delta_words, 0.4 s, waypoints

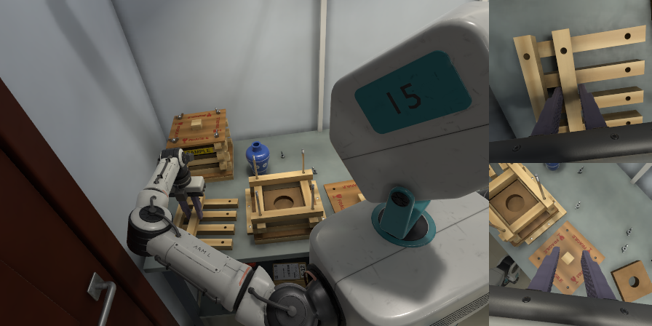R 292 576 690, -26 92 29, 74 0 67, 40. L -287 796 665, 0 100 0, 100 0 -10, 30. Base. Camera 846, -9 66 75, 99 14 0

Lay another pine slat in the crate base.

R right 0 L right 2 up 16 close 29 B500500500
